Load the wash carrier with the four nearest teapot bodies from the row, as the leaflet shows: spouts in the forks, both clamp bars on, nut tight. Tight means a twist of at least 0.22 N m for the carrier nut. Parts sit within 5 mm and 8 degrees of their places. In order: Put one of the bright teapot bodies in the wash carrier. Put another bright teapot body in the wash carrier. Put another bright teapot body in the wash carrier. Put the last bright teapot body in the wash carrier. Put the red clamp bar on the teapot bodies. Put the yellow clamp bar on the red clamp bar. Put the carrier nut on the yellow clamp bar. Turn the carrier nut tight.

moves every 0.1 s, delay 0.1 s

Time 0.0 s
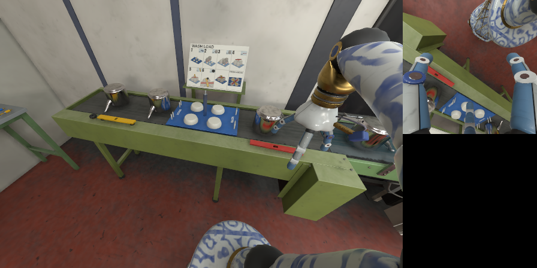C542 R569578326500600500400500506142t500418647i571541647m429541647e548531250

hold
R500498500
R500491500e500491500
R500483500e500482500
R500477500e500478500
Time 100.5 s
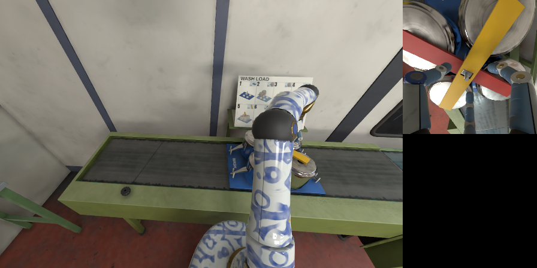C542 R597625377500600500576500565076t500454646i540523646m461523646e542554318

R474478493500494500500
R463484491500492500500
R454491489499490500500
R448497488499489501500e476483473
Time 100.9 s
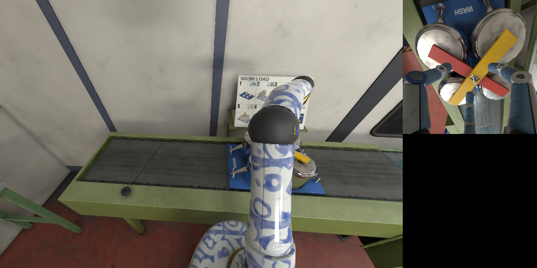C542 R584616374500600501569499572076t500454646i540523646m460523646e536547311

R446501488499488501500e478485472
R447505488499488500500e483486472
R447507488500489500500e487488473
R447509487500489501500
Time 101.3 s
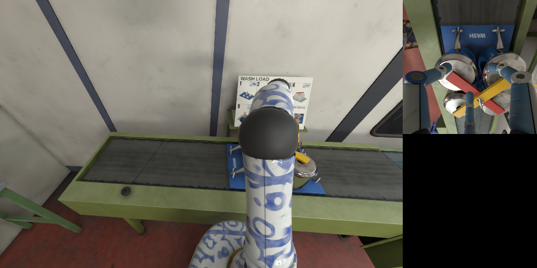C542 R561618369500600500555500583076t500454646i540523646m460523646e527540298

R447510487499489501500
R448511488499489501500t500501500i499499500
R448512489499489501500
R448512488500489501500
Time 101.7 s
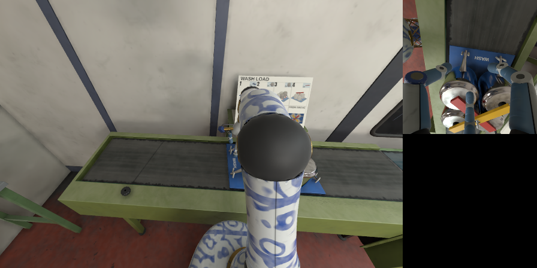C542 R538622364500600500541500591076t500454646i540523646m460523646e523536288

R448513488500488500500
R448513488500488500500t500502500i497498500m503498500
R447513488499489501500t500501500i499500500m501500500
R448512488500489501500e485503496
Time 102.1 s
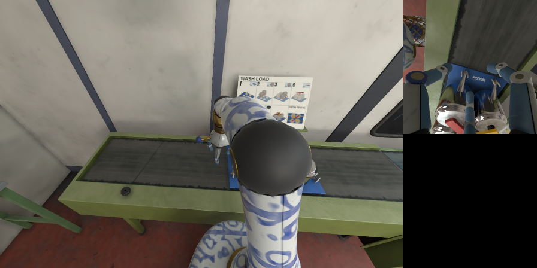C542 R515628359500600500524500597073t500455646i538522646m461522646e520535283

R448512488500488501500
R447512488500488501500
R448513488500489501500
R448513488500489501500
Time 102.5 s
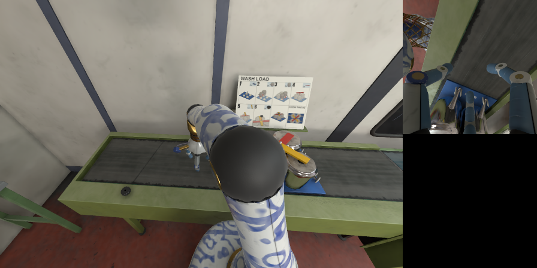C542 R493633354500600500507500600073t500455646i538522646m462522646e513537282

R448512488500489500500
R447512487500489500500t500502500i497498500m503498500
R447513487500488501500t500506499i493495499m507495499
R448513488500488501500t500501500i500499500m500499500e474513500
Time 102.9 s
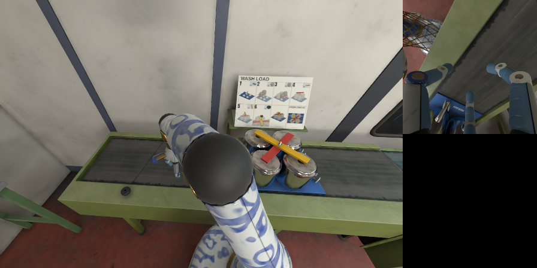C542 R470639348501600499491501600070t500456646i537522646m463522646e504541283

R449512488500489501500i502501500e473515500
R448512488500489501500m497502501e474516501
R448512488500489501500
R448513488500488501500
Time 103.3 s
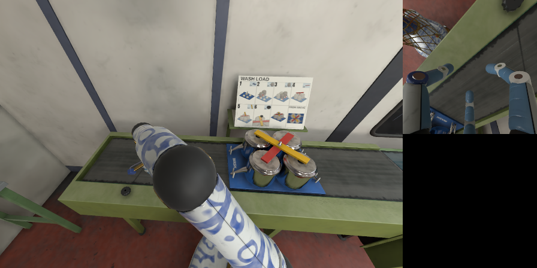C542 R447644343501600499474501597070t500457646i537521646m463521647e492547283

R448513488500488501500
R448512488501489501500t500501500i499500500m501500500
R449512489501489501500
R454512490500490501500
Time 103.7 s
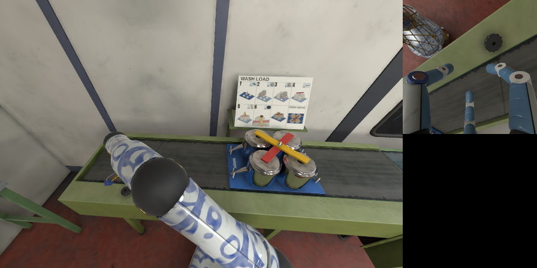C542 R425650338501600499458501591070t500457646i537522646m463522647e481557285

R461510491500491501500
R472507494500494501500
R482504496500496501500
R490502498
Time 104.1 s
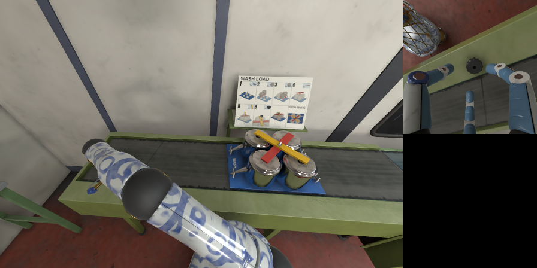C542 R410654334501600499448501585069t500458646i537522646m463522647e472569287

R497500499500499501500
R500500500
hold
hold
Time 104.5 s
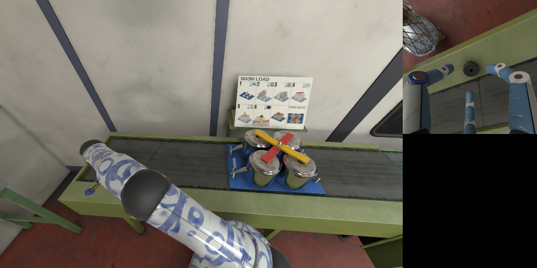C542 R408654334500600499446501584069t500458646i537522646m463522647e471571288

hold
R500503502t500502500i498498500m502498500
R500507503t500506499i494496499m507496498
R500514503501500500500t500502500i499499500m502499500
R500518502t500502500i499499500m501499500
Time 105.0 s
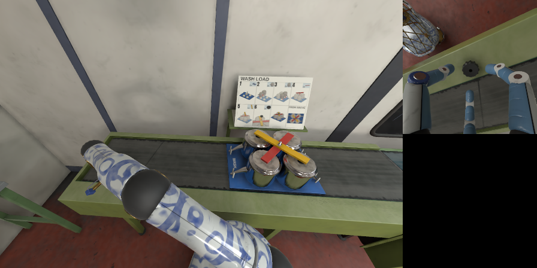C542 R408656335500600499446501584064t500460646i535520646m465520646e471572288

R500519501t500512497i485492496m514492496
R500517501t500501500i499499500m501499500e495508499
R500514500t500506499i493496499m507496499
R500510500t500496502i505503502m495503502
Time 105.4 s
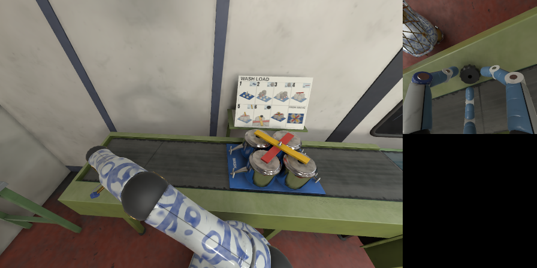C542 R408664335500600499447501584045t500468645i526515644m474515644e469575288

R500506500
hold
hold
Rt500503500i498499500m502499500
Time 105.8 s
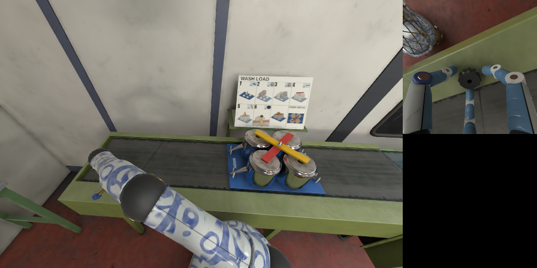C542 R408667335500600500447500584055t500465647i530518646m469518646e468576289

Rt500509500i493496500m507496500
Rt500512500i490494500m510494500
Rt500503499i497498499m504498499
Rt500512495i485491493m516491493
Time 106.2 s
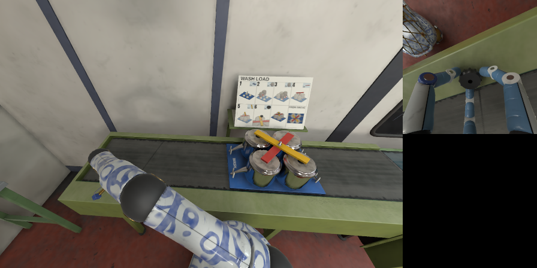C542 R408666335500600500447500584041t500473647i525514647m475514647e468576289

Rt500522489i472484484m528484484
Rt500529485i466481478m534480477
Rm533481479
Rt500527486
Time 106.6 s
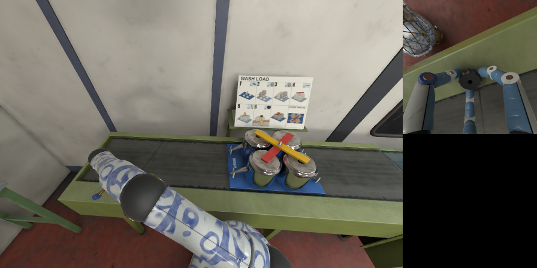C542 R408667335500600500447500584037t500474645i524513645m477514645e468576288

Rm532480479
hold
R501499500
R501495500500499500500
R503489501500498500500
R510482502500495500500
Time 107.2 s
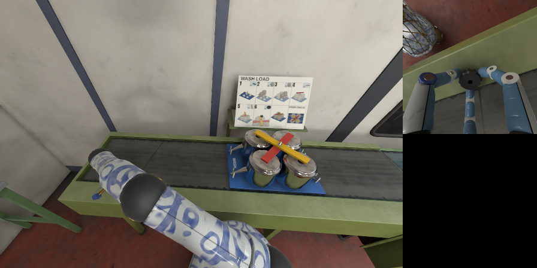C542 R408666335500600500446500584037t500475645i524513645m477514645e469575288

R520477504500492500500
R533475507500490500500
R542476510500488500500
R547478511499486500500
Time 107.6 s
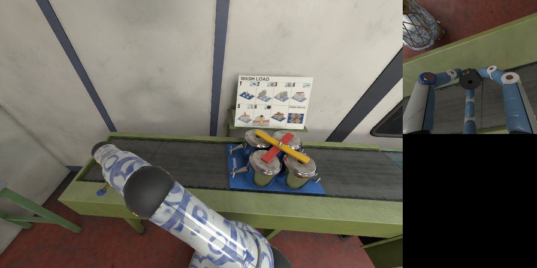C542 R416657337499600500437500578037t500475645i524513645m478514645e475566288

R549480511499485499500
R550481511500486499500
R550482512500486499500i466483479m531479479
R551484512500486499500e528479498
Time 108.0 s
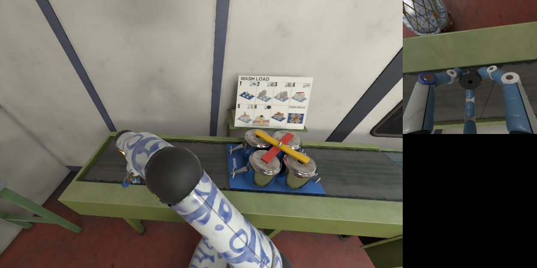C542 R437648342499600500422499563036t500475645i524513645m478514645e489552288

R551485512500486499500
R551485511500486499500
R552486511499486499500
R552486512500486499500
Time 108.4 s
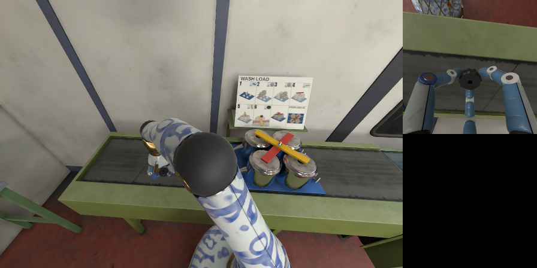C542 R458642346499600500411499545036t500475645i523513645m477513645e502543287

R552486512500486499500
R551487511500486499500
R551488512500486499500
R552487512500486499500
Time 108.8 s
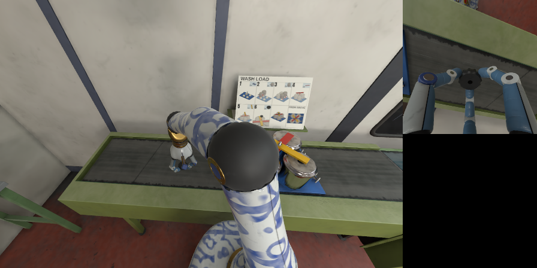C542 R480636351499600500403499525036t500475645i523513645m477513645e514538286

R552487511500485499500
R551488511500486499500
R551488511500486499500
R551487512500486499500
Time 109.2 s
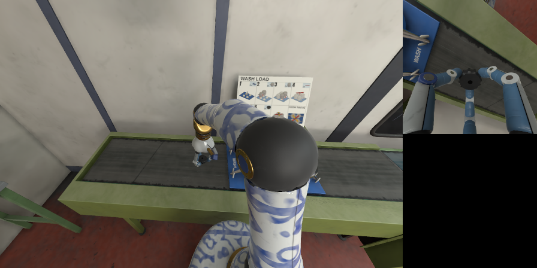C542 R503631356499600500400499504036t500475645i523513645m477513645e524535284

R551487512500486499500
R551487511500486499500
R551488511500486499500e507501505
R551488511500486499500
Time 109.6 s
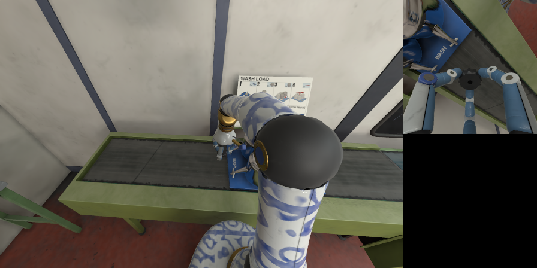C542 R525625361499600500402499482036t500475645i523514645m477513645e530534285

R551488511500485499500
R552489511500486499500
R552490511500486500500
R551490512500486500500t500526487i468481479m532480478
